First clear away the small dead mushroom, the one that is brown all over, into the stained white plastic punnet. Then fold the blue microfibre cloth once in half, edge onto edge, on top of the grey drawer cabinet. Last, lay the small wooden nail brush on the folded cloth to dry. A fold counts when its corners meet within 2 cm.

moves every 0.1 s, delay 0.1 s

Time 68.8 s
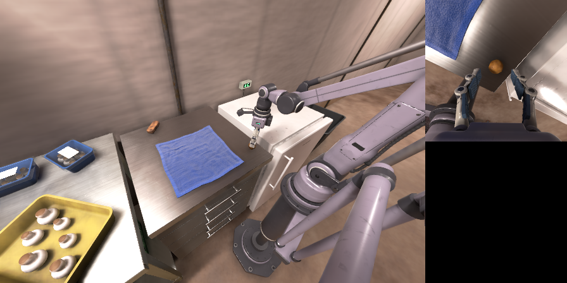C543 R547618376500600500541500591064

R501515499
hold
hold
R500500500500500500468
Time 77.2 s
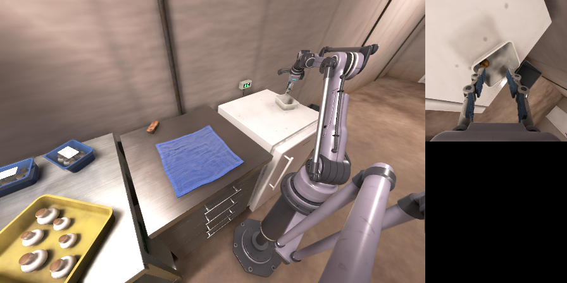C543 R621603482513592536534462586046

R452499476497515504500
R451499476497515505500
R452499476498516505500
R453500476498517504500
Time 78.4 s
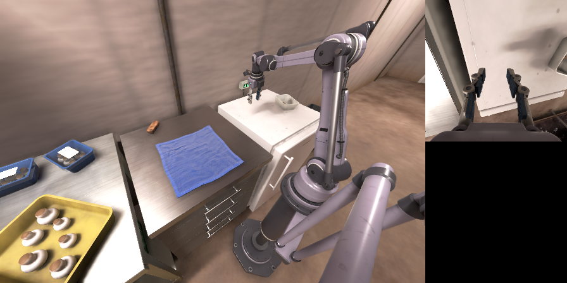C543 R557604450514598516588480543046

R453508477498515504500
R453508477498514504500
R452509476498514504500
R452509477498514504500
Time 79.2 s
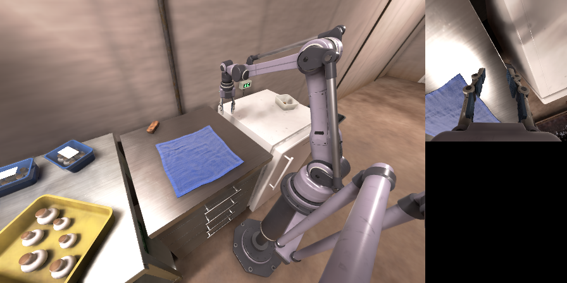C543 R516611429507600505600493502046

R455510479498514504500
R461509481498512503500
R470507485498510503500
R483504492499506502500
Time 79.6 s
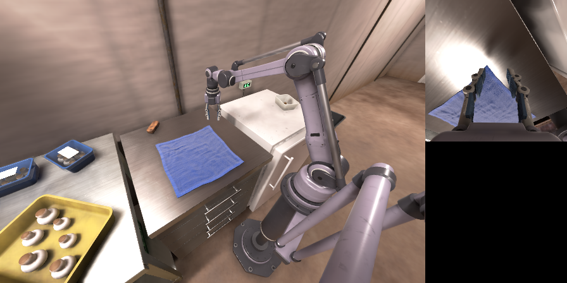C543 R497616420502600501598498481046

hold
hold
hold
R500500500
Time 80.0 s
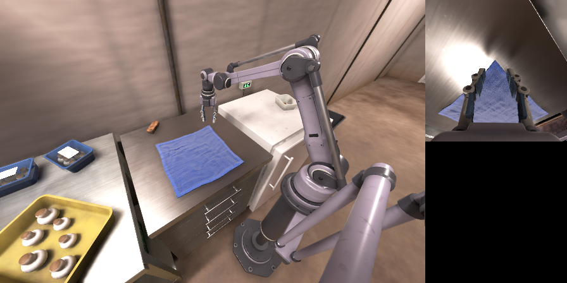C543 R492617418501600500597499476046

R500501500500500500506
R499509500500499501500
R498518500
R498520500500499501500
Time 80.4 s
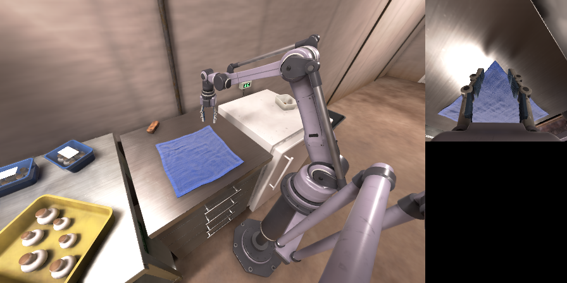C543 R492618418500600500597500477052

R498518499
R499511499
hold
hold
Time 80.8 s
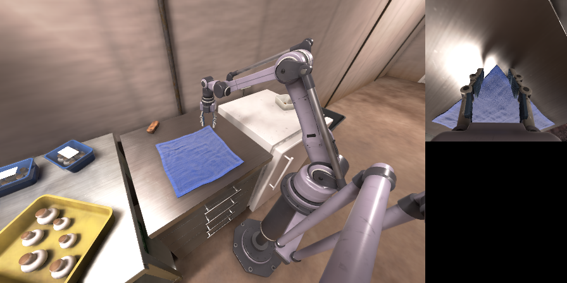C543 R491626417499600500597501477052

hold
R500501501
R500503501
R500505500
R500506500
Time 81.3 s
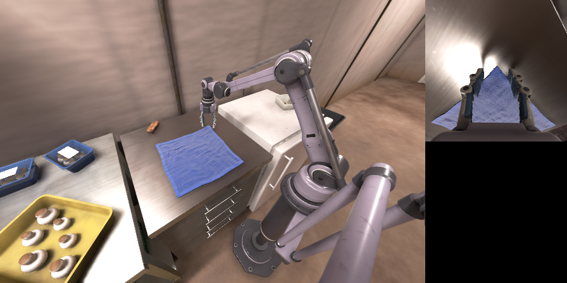C543 R491627418499600500597501477052

R500506500
R500506500
R500505500
R500500500
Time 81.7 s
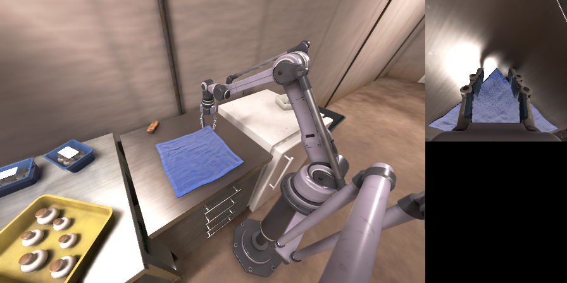C543 R491629418500600500597500477052

hold
hold
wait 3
R500500500500500500460
R500500500500500500460
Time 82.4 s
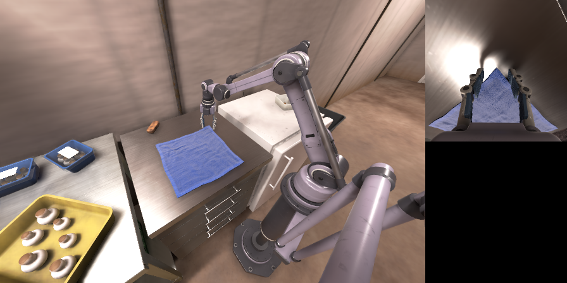C543 R491629418499600500597501477052

R500500500500500500490
R499501500500499501490
R500501500500500500494
R501502500500500500490
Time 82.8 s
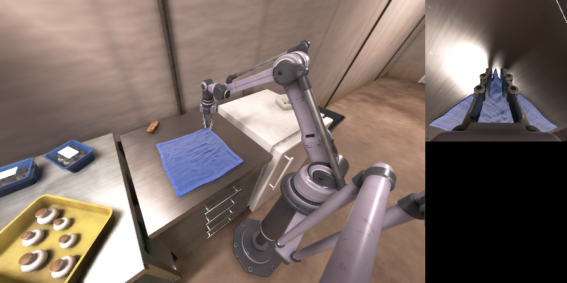C543 R491628418499600500598501478026

R499501500500500500493
R500501500500500500495
R500501500500500500494
hold
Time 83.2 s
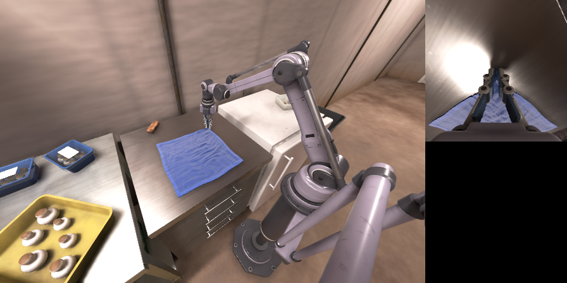C543 R491629418500600500598500478005

hold
hold
R500500500500500500490
hold
hold
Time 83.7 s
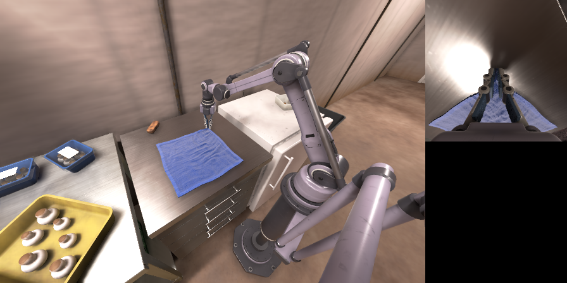C543 R491629418500600500598500478005

hold
hold
R500501500
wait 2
R494491494502497500500
R487480487504495499500
R483473482506492499500
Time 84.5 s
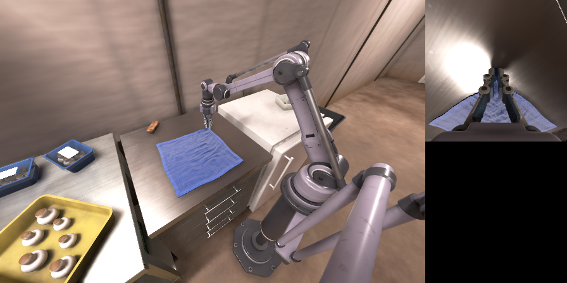C543 R490627417500600501598501480005

R483470479506490499500
R486468476506489499500
R491469474507489500500
R497471472508488500500
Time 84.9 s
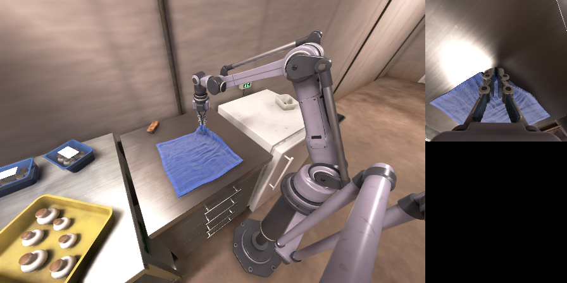C543 R483614408501600510600500493004

R503474470508487500500
R509478472507489501500
R511483477505491501500
R507491487503495500500
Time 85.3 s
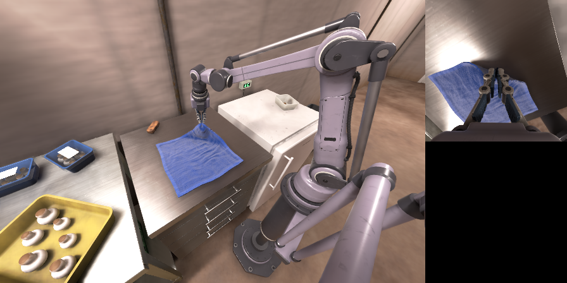C543 R484603395497598521599500511004

R502497496
hold
hold
R508498493502496501500
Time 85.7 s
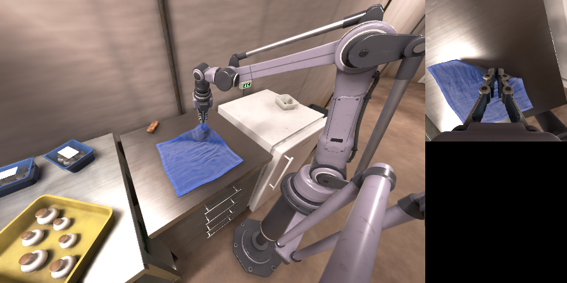C543 R486600392496597524599500515004

R517496485504493501500
R524496480505491501500
R527497479506490501500
R526498481506491501500
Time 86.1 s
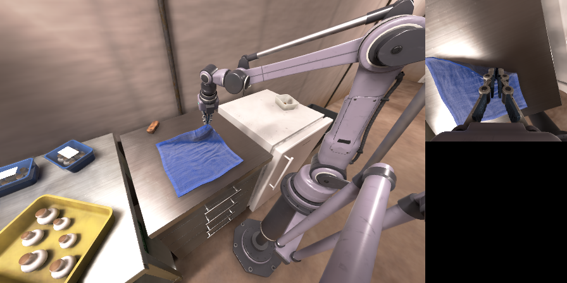C543 R492599386493596528597500523004

R522499485504493501500
R512500492
hold
R500500500500499500500
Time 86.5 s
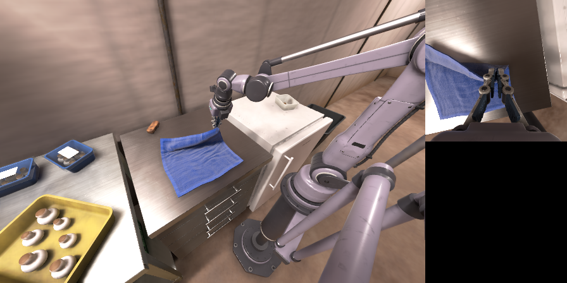C543 R501598380488594533595500533004

hold
hold
hold
R511507495502497501500
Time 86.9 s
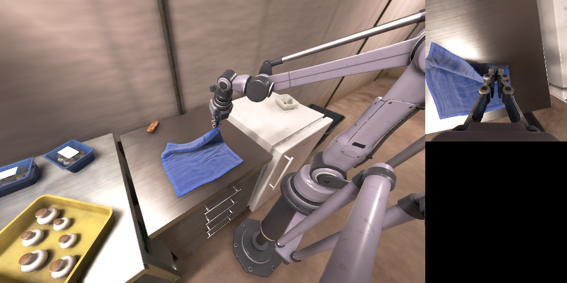C543 R501598380488594533594500533004

R522514489504493501500
R530519483506490503500
R533521480508487503500
R533524478508486504500
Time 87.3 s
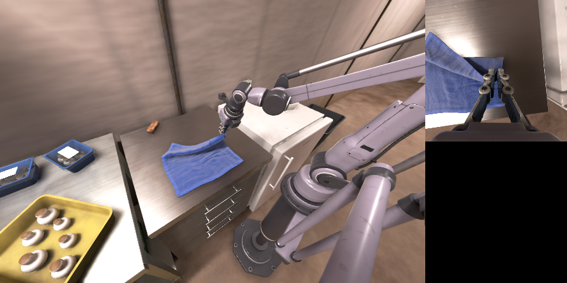C543 R511604375481590538590501544004

R529525478508485505500
R522526480508486505500
R514527484506487504500
R506526489503491503500
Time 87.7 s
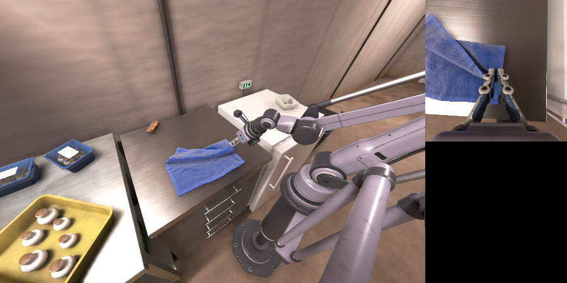C543 R523615366466583543579500562004

R503523492
R501513495500499500500
hold
R500501500
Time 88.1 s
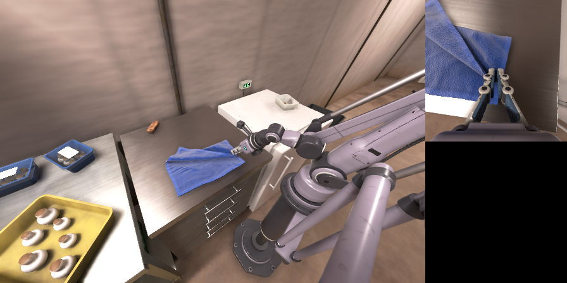C543 R524623363461582543575500566004

hold
hold
R500500500500500500540
R500500500500500500540
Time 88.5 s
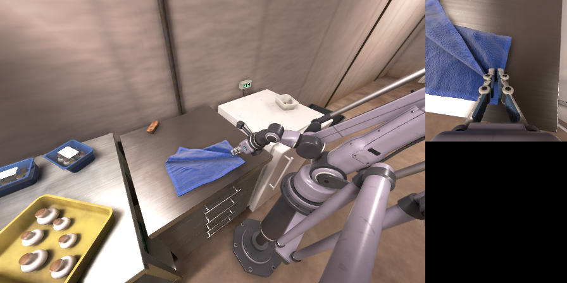C543 R524623363462582543575500566006

R500500500500500500540
hold
hold
hold
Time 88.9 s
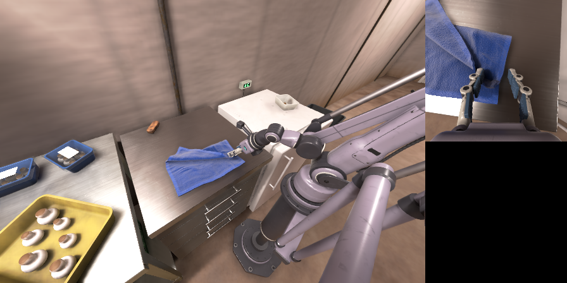C543 R524623363462582543575500566052

hold
hold
hold
R502490497498500498500
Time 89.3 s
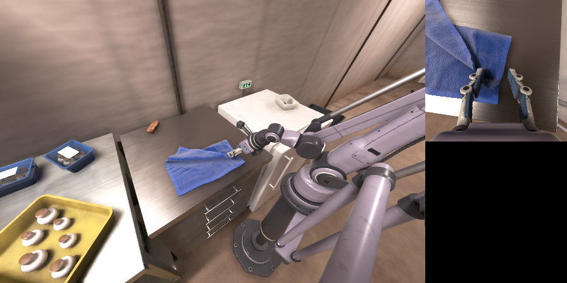C543 R524623363462582543575500566052

R505481494497501497500
R500476493495501496500
R485472496492502494500
R471475501490502493500
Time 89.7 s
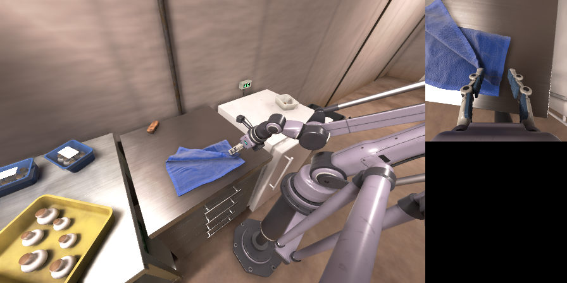C543 R524615361467586538576501565052

R460484507491502493500
R454491510491502493500
R451496510491502493500
R450499511490502493500
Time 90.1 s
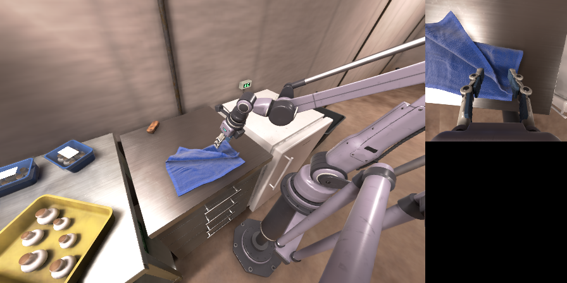C543 R506608364478594526578501562052

R449501511490502493500
R450504511491502493500
R450507511492502494500
R450508512493502494500
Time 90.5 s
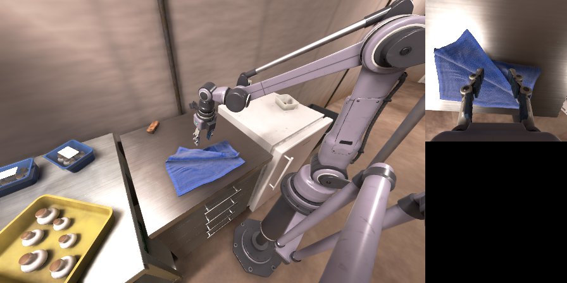C543 R484610368490599513580501559052

R450509511493502495500
R454510510493502496500
R461509509494501496500
R472507506496501497500
